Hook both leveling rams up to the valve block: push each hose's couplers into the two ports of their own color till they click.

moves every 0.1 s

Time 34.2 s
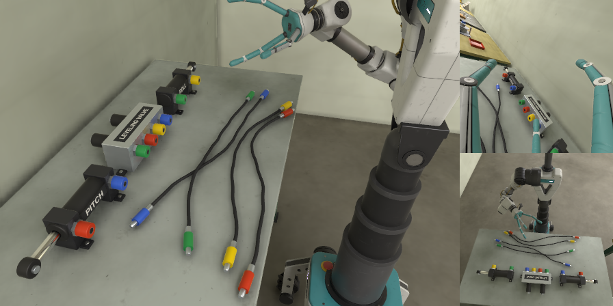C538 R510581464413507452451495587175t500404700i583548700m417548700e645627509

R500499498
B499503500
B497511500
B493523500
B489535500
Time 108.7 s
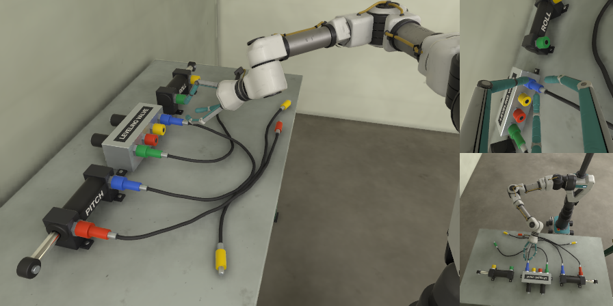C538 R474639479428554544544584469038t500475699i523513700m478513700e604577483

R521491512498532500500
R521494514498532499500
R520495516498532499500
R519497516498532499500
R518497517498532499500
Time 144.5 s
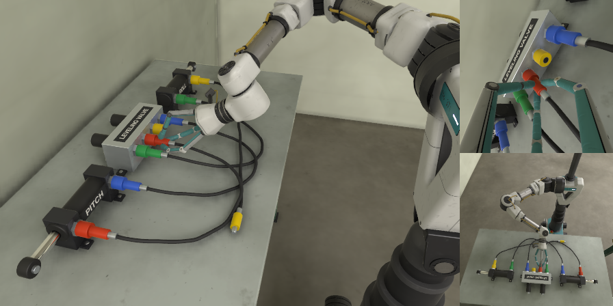C538 R456648453419555521553583486016t500491697i513510698m486510699e561561497

R495500501e499499499
R499500500e500499499
R502501499
R504500498
R504500498
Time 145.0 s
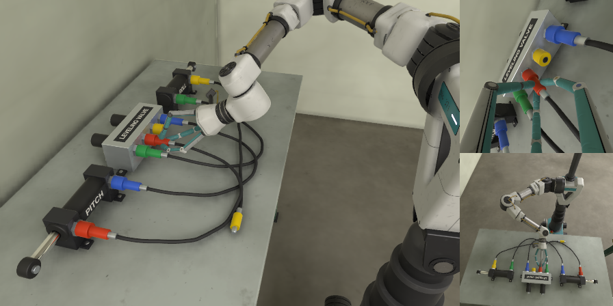C538 R456648453419555521553584486015t500490696i514508699m486508699e561560497

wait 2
Rt500521491i468483484m533482483
R502499499t500507497i489494496m512494496
Rt500499500i500501500m500501500
Rt500499500i501501500m499501500
Rt500499500i501501500m499501500
Rt500499500i501501500m499501500
R504496498t500498500i503502500m498502500
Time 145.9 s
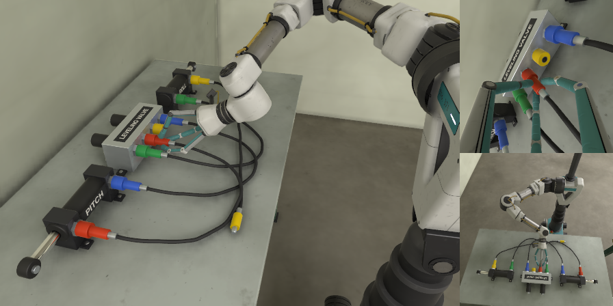C538 R457648453419555521553584486021t500486697i516509699m483509700e562560497

R508492497t500498500
R514484495501499500500t500498500m498501500
R520477493501497500500t500495501i502501500m498501500
R527474488501492500500t500492502i503502500m496502500
R532476483501486499500t500492502i503502500
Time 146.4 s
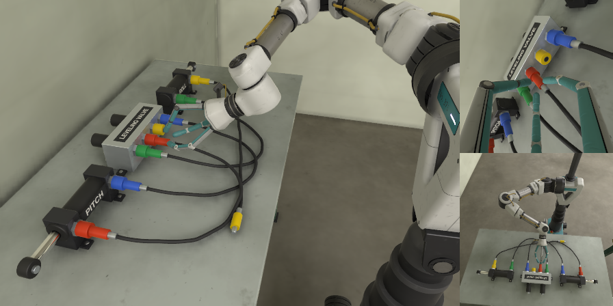C538 R463642451419555519554584488031t500480698i520511699m480511700e568558500

R536482479501479498500e556504521
R536487476501474498500t500497501i501501500e564514523
R536491473501471498500e566520522
R535494471501470498500e560519516
R534496469501470498500e551516510
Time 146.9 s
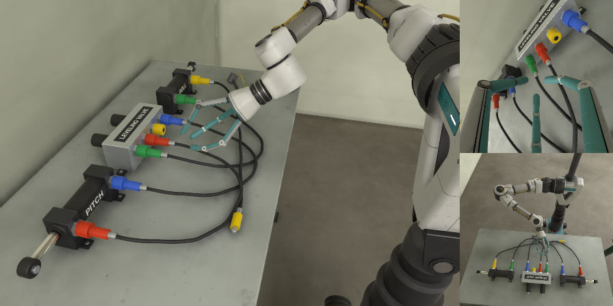C538 R478637439419558490557582510039t500474700i522513699m478513700e592562508

R533497469501470498500e544513507
R531498469501470498500e536512505
R530498470500471498500
R527499471500472499500
R525500471500473499500e514512501
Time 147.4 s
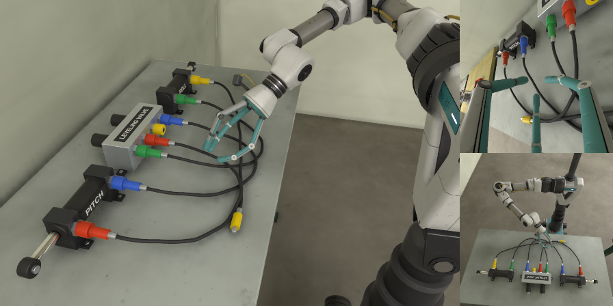C538 R493637424433561458550579535039t500474700i522513699m478513700e606566510

R525502470501473499500e507517500
R527505468501472498500
R528509466501470498500
R526515466500469499500
R520520471500470499500
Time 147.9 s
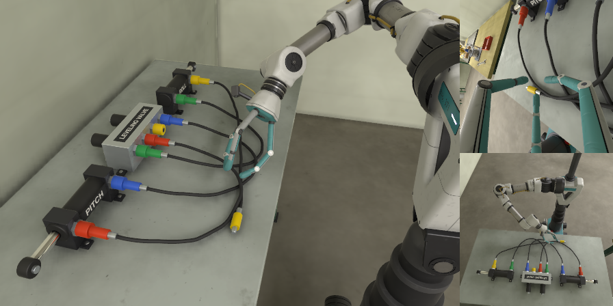C538 R505640410457564436534577554039t500474700i522513699m478513700e603571510

R512524477501471499500
R505522484501475499500
R501517490501481499500
R501510494500489499500
R501504497500495500500
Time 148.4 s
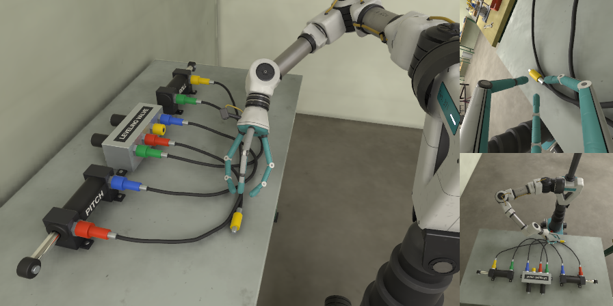C538 R509649403482565426515576563039t500474700i522513699m478513700e590576508

hold
hold
hold
R500499496502500500500t500501500m501500500
R498500491503500500500t500505499i495497499m506497499
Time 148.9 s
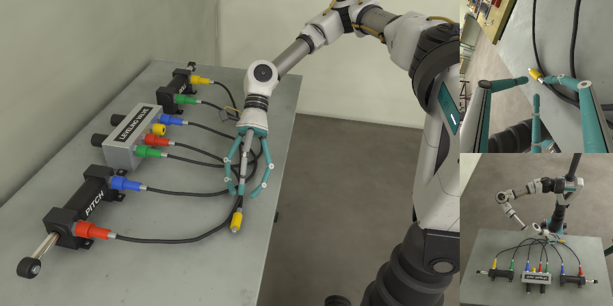C538 R509650402483565426514576563038t500475700i522513699m478513700e589576508

R496501483505500499500t500501500i499500500m501499500
R494502477507500498500e469488492
R494503474508500498500e463483489
R494505474508500499500m499501500
R496506479507500499500
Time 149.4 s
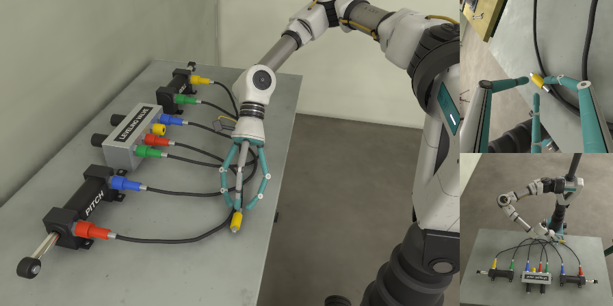C538 R507652393485572433516569571036t500475700i521512699m479512699e576570504

R498506485505500499500
R500507492
R502507496
R504507498500499500500
R505505498500498500500
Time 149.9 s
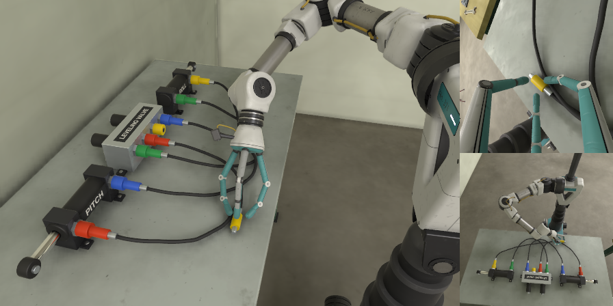C538 R507656391486575435516567573036t500475700i521512699m479512699e569569502

R507503498500496500500
R508501497500495500500
R509501497500493500500
R509501497500493500500i499500500
R508501497500493500500
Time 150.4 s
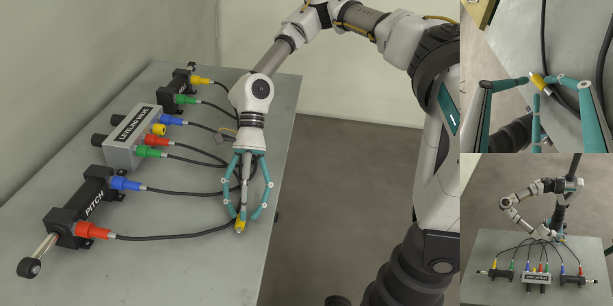C538 R510657390491574434510567574037t500475700i522512699m479512699e569571502

R509501497501493500500
R509501497500493500500
R509501497500493500500i497501500
R509501497500495500500i496501500
R509502497i494502500
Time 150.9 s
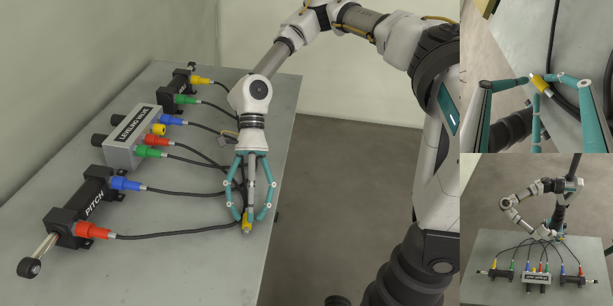C538 R513657389497574433502567574039t500475700i526510700m479512699e569572502

R506504497i492503500
R503505498i490504499
R501506499i489505499
R500506499i488506499
Ri489508499
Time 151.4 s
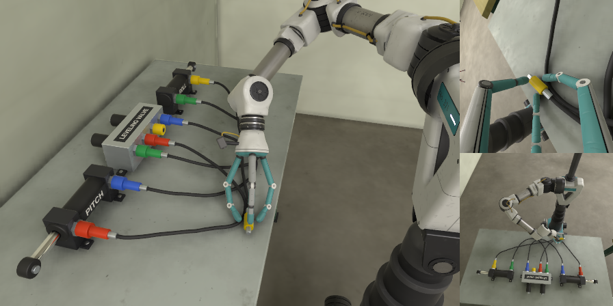C538 R513658389496575433502567575036t500475700i523507699m479512699e569573502

Ri489510500
Ri490511500
Ri490513500
Ri489514500
Rt500497500i492516501m498501500
R503502498i492517501
R502501499i492518501m498501500
R501501499t500497500i496521500m496502500
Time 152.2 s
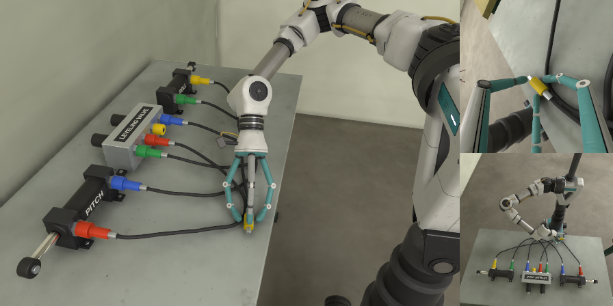C538 R513658389496574433501567574039t500472700i522509699m477513700e569573502

R500501500t500498500i495520500m498501500
R499501500t500495500i501523500m495503500
R498501501t500499500i500521501m499501500
R497502502t500494500i507524501m494503500
R496502502t500499500i506522501m499501500
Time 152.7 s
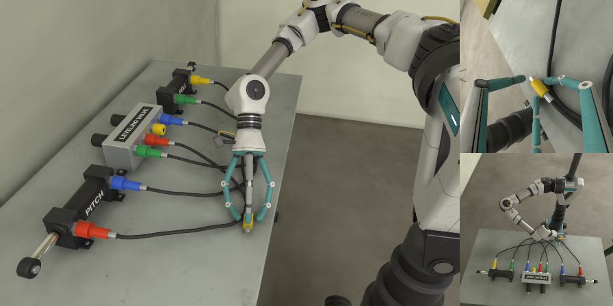C538 R512657389497574433501567574049t500466700i521515698m471517700e568573501

R495502502501500499500t500494500i513525501m494503500
R495501501t500499500i512523502m499501500
R497498501t500497500i516524502m497502500
R499495501500502498500t500502500i515521503m502499500
R502495501i516519503
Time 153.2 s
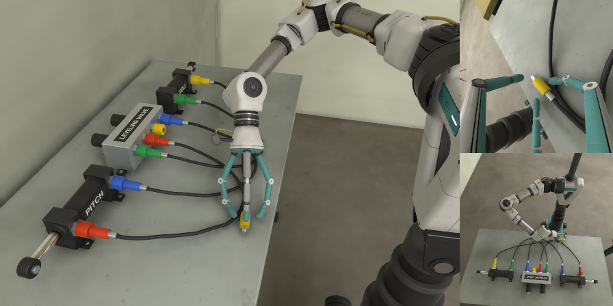C538 R511655389498575433502567574058t500464700i526523699m469518700e567572501

R504497501t500503500i507504502e505496502
R506501500500502499500t500504500i501494501m504498500
R506503500t500506500i497492500m504497500
R507504500500502499500t500506500i497494500m504497500
R506505500500502499500t500506500i494495500m505497500
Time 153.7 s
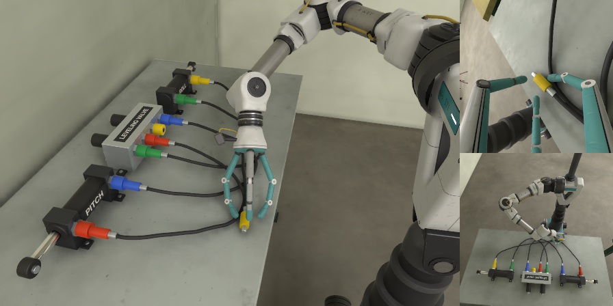C538 R513656390497574433505567574048t500472700i530516700m474515700e569571502

R505506500t500504500m505498500
R504507500m504498500
R503506500i493500500
R503505499t500504499i493502499m504498499
Rt500508498i487500498m509495498
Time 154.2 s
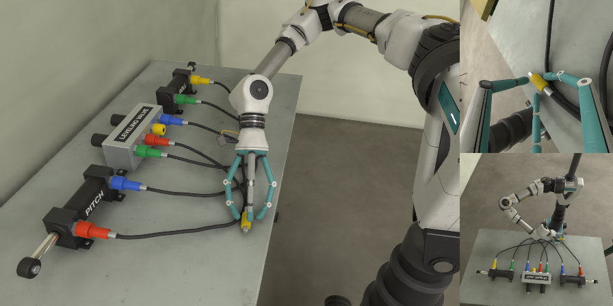C538 R513658391496574433506567574036t500477699i527507699m480512699e570572502

Rt500499500i492506500m499500500
Rt500496501i492508501m497502501
Rt500495501i492509501
Ri491510501
R502501499i490511500
R501497501i489512500
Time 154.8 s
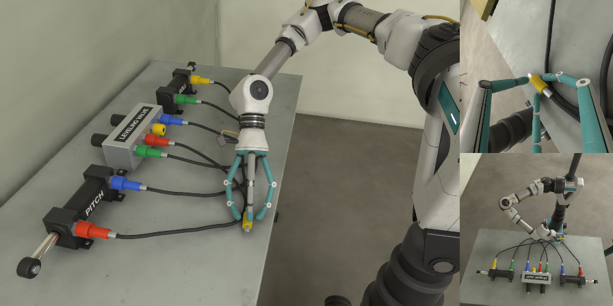C538 R513658390496574433506567574037t500476699i525507700m479512700e570572502

R500493502i489513500
R501493502i488513500
R504495501i489511499
R507498500500499499500i493506499
R509500500499497500500i496503499
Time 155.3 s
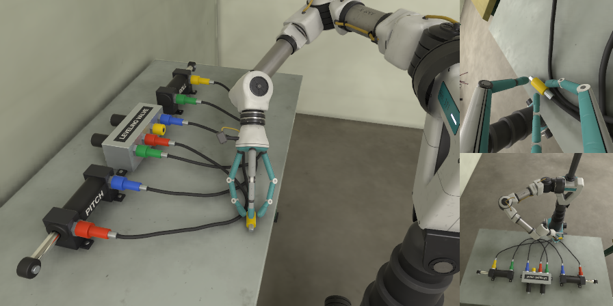C538 R514656391497574433505567574036t500476699i516519700m479512700e571572503

R511501500499496500500i498501499
R511501500498496500500i499499499
R511501500498496500500i499499499
R510501500498497500500i500497499
R509501500499497500500i504495500
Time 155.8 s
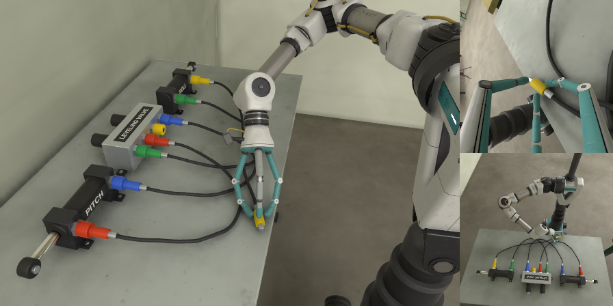C538 R519657392501572431501569572035t500476699i517516699m479512700e574574504

R508502499i504497501
R505503498i503497501
R502504498
R499505499
R498504499
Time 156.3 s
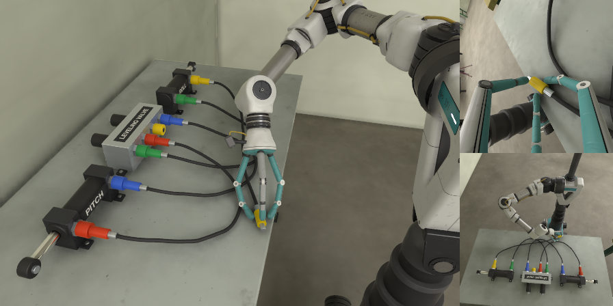C538 R520658392502572431500569572036t500476699i521513700m479512700e575575504

R498503499
Ri501501500
Ri502502500
hold
Ri503503501
Ri504503501m500503500
hold
R499501499i504504502m500504501
R499501500500499501500
R499502502500497501500i504505502m500504501
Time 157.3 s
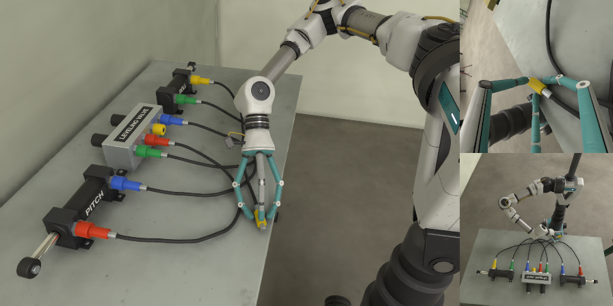C538 R519659392502572431500569572034t500476699i520510699m479510699e574576504

R498502503500496501500m500505501
R498503503t500503500i500502501m503502500
R499504502500498500500t500505500i496500501m505500500
R500505501m505500500
Rt500505500i495500500m504500500
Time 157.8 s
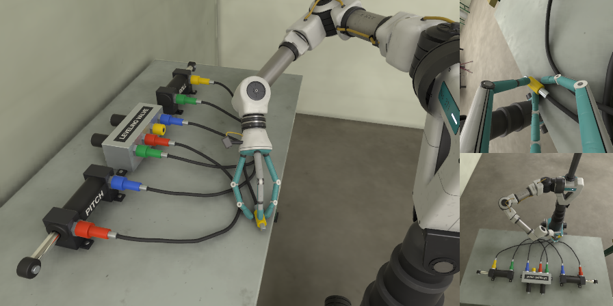C538 R519660393504572430496570572026t500479700i518507699m483507699e574577503

Rt500500499i495500501m504500501
Ri495501501m500503501
Ri499503501
Rt500515496i485495494m516495495
Rt500528491i470486485m532486486
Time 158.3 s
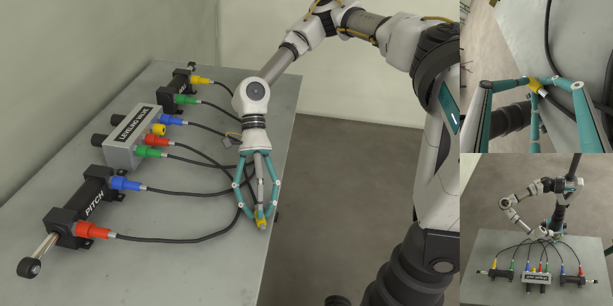C538 R519660393504572430496570572023t500479699i514505699m483505699e574577504

Rt500537485i458479476m544479476
Rt500535486
hold
Rt500530489m543478476
Rt500522493i468485484m534483484
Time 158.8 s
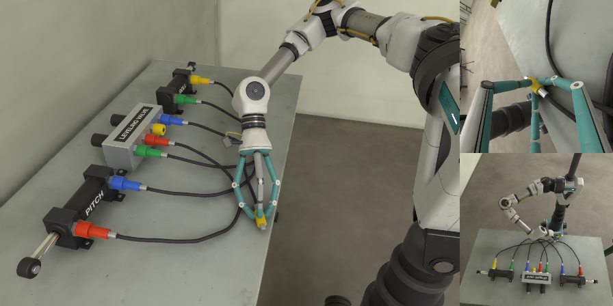C538 R519659393504571430496570571017t500484696i512503698m485505699e574577504

Rt500508498i489495496m512494496
R501502499t500499500i500501500m500501500
Rt500499500i501501500m499501500
R501500499t500499500i501501500m499501500
R502499498501498501500t500499500i501501500m499502500
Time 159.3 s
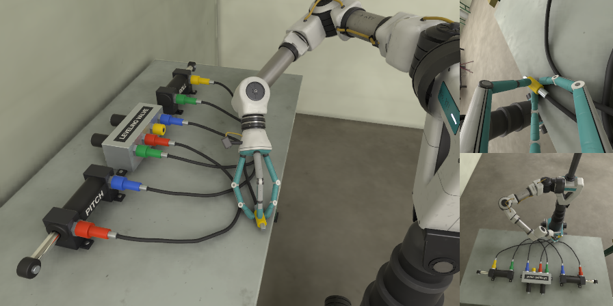C538 R519660393504571430496570571022t500481697i515504699m482506699e574577504

R503498498500496501500t500498500i502501500m498502500
R503498498499494500500t500498500m498502500
R502498499498495500500t500498500m498502500
Rt500499500m499501500
R501499499499498500500t500502500
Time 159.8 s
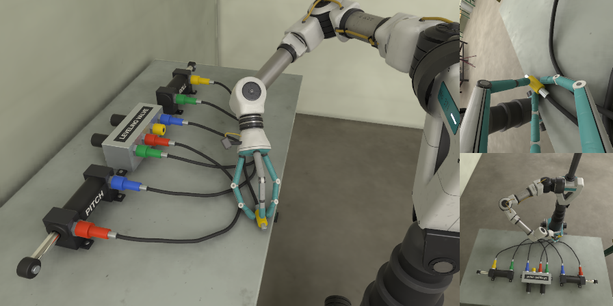C538 R520659393508570429491571570027t500479697i517505699m480508699e573578503

Rt500504500m501500500
hold
hold
hold
Rt500501500
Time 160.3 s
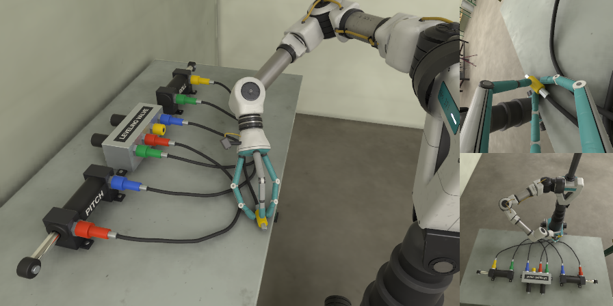C538 R520659393509570429491571569024t500482697i517505699m481508699e573578503

hold
R501500500
Rt500502499
hold
hold
hold
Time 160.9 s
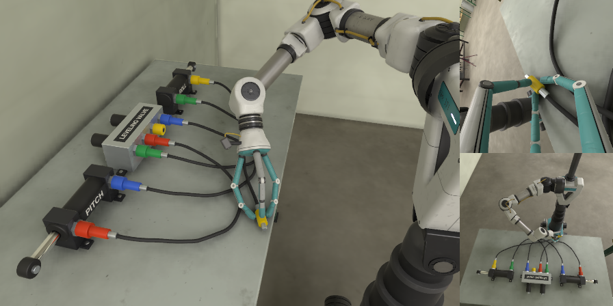C538 R520659393509570429491571569024t500483696i517505699m481508699e573578503

R501501499t500493503i497502501m502502501
R501501499500499500500i495501500m504501500
Rm504500501
R501501498i498502500m505501501
Rt500512497i484493494m515494495e499497500
